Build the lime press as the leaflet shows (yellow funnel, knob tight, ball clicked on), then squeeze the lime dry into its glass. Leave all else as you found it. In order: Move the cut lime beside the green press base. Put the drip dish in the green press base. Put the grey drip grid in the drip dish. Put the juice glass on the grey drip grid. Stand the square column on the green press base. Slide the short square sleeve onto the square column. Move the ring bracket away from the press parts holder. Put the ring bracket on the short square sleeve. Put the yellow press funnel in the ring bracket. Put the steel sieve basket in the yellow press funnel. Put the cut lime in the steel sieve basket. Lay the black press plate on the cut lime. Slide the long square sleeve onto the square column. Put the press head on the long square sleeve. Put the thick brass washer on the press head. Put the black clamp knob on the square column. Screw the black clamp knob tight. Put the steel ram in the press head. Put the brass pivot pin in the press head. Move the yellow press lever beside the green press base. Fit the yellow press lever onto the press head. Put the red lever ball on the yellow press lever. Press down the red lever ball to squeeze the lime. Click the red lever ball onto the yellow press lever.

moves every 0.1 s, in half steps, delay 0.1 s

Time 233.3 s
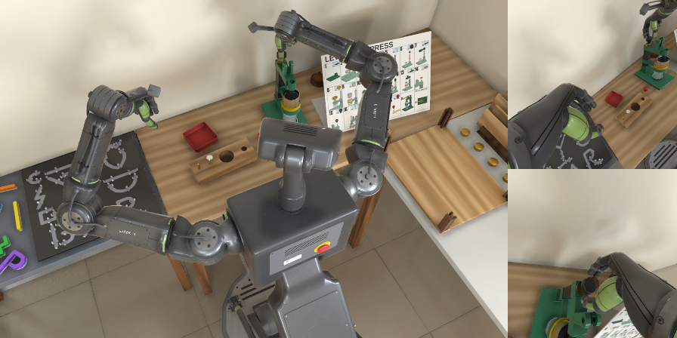C556 R516754545500600500498500600044t514517624i524576625m506577625r490541563l478539557e584720484 L426723448525597504516500401035t516479625i521428625m505428625r487428622l473425609e388733382

R503498497502404500500r500500502
R502500500502404501500l500500502
R502502500500404500500l500500501
R502502500502402500500
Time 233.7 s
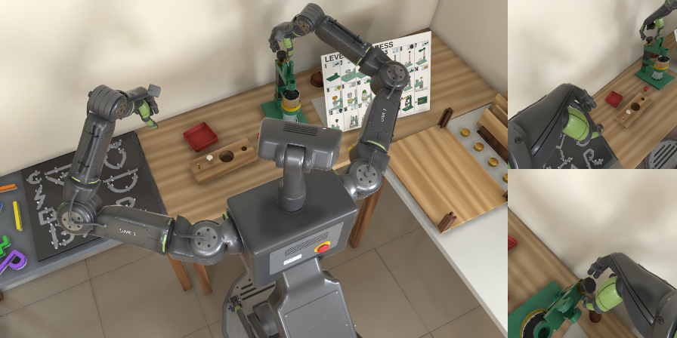C556 R516754545499600500432500573044t514517624i524576625m506576625r490541566l479539559e592728484 L426723448525597504516500401035t516479625i521428625m505428625r487428622l473425609e388733382

R500502498502402500500e447512519
R500504498502410500500
R499500496502442501500
hold
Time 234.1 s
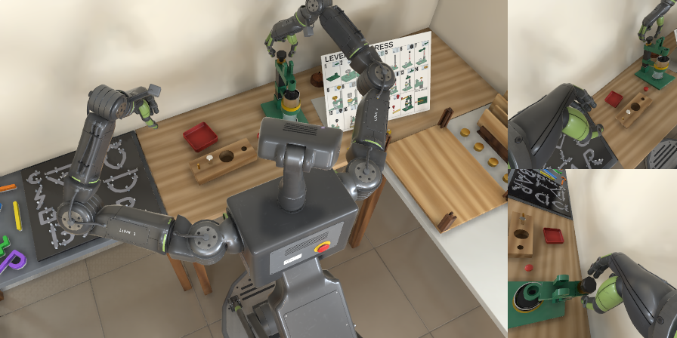C556 R516755545499600500401499510044t514517624i524576625m506576625r490541566l479539559e581731488 L426723448525597504516500401035t516479625i521428625m505428625r487428622l473425609e388733382

hold
R503498497
Rt501505500i500495500m500495500
hold
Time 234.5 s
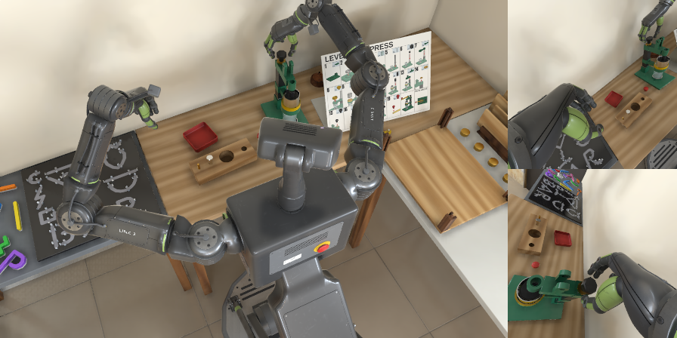C556 R516755545499600500400499501044t514517624i524576625m506576625r490541566l479539559e579731488 L426723448525597504516500401035t516479625i521428625m505428625r487428622l473425609e388733381

R500498500500504498500i500495500
R501498498t500504500i500495500m500495500
R501498498500502500500i500495500
R501498498500502500500t500504500i500495500m500495500
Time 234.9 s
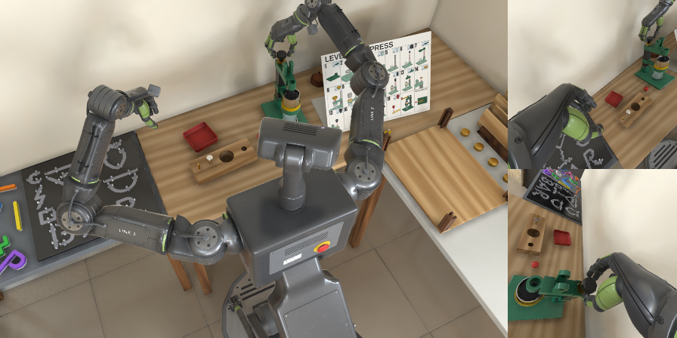C556 R516755545500600500400500503033t515522624i524570625m506571625r490541566l479539559e579731488 L426723448525597504516500401035t516479625i521428625m505428625r487428622l473425609e388733381

R501498498500504500500i499498499m500498499
R501498498500506500500t501515497i499494498m500494498r500500498l500501498
R501498498500514500500t502525493i498489497m500490496r500500497l501500497
R502498500500546500500t503528490i498487496m499488495l501501497
